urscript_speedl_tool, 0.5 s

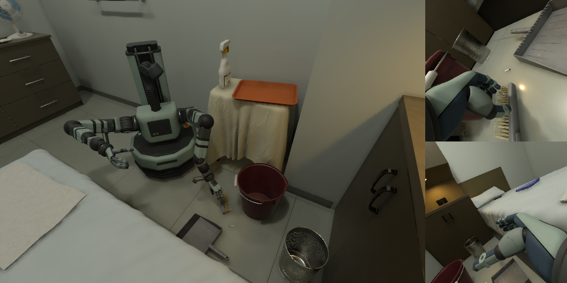R -417 631 672, 98 17 6, 7 -7 -100, 81, tips 13 -10 103, 18 89 104, 3 90 105, -11 90 102. L -33 1075 758, 5 100 -5, -69 7 72, 39, tips 13 -14 104, 17 -65 105, 3 -65 105, -10 -66 102. Camera 1191, -3 64 77, 100 5 0

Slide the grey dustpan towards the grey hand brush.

speedl(in_tool([0.000, 0.000, 0.000, 0.00, 0.00, 0.00]), a=5) # right
rq_move(0) # right
set_thumb([0.000, 0.000, 0.000]) # right
set_index([0.000, 0.000, 0.000]) # right
set_middle([0.000, 0.000, 0.000]) # right
set_ring([0.000, 0.000, 0.000]) # right
speedl(in_tool([0.050, -0.021, 0.002, 0.00, -0.20, 0.69]), a=5) # left
rq_move(132) # left
set_thumb([0.000, 0.000, 0.000]) # left
set_index([0.000, 0.000, 0.000]) # left
set_middle([0.000, 0.000, 0.000]) # left
set_ring([0.000, 0.000, 0.000]) # left
